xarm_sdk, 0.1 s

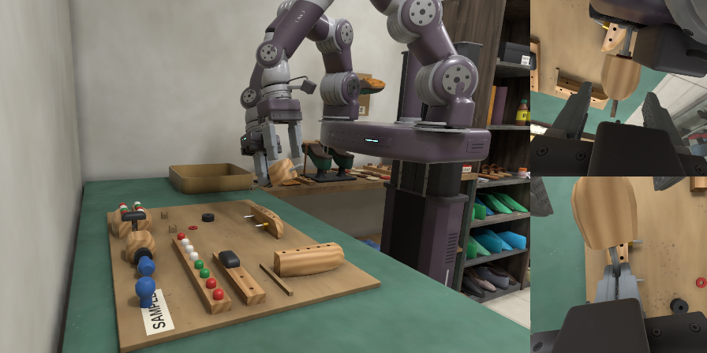R 408 -13 121, 6 47 -88, 98 14 14, 7. L 395 55 199, -6 25 -97, -98 -22 1, 64. Base. Camera 778 733 298, -43 -88 -19, -90 44 3
right.set_servo_cartesian([408.1, -12.9, 121.3, 171.1, -26.9, 102.2])
right.set_gripper_position(63)
left.set_servo_cartesian([394.7, 55.0, 199.0, 179.6, 14.7, -77.4])
left.set_gripper_position(579)
base.move(0.0, 0.0, 0.0)

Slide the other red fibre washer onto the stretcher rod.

right.set_servo_cartesian([407.4, -13.0, 122.1, 171.0, -27.0, 102.3])
right.set_gripper_position(0)
left.set_servo_cartesian([420.7, 66.6, 222.6, 180.9, 13.6, -73.8])
base.move(0.1, 0.1, 0.0)
